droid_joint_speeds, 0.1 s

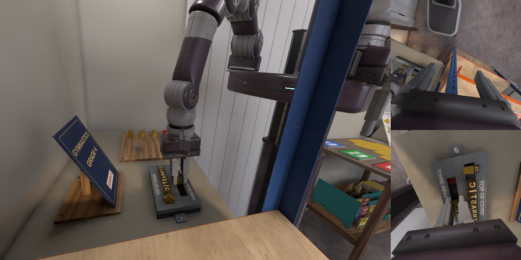R joints -21 54 37 70 4 23 125, 431 -37 892, -6 1 -100, 95 -30 -6, 17. L joints 5 5 20 142 0 14 -5, 268 209 1111, 0 0 -100, 0 100 0, 94. Torso joints 877. Base. Camera 672 307 1166, -60 -74 -30, -79 60 11

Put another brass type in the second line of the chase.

[-0.03, -0.09, 0.10, 0.11, -0.20, -0.26, 0.13, 0.89, 0.00, 0.00, 0.00, 0.00, 0.00, 0.00, 0.00, 0.00, 0.000, 0.000, 0.000, 0.00]
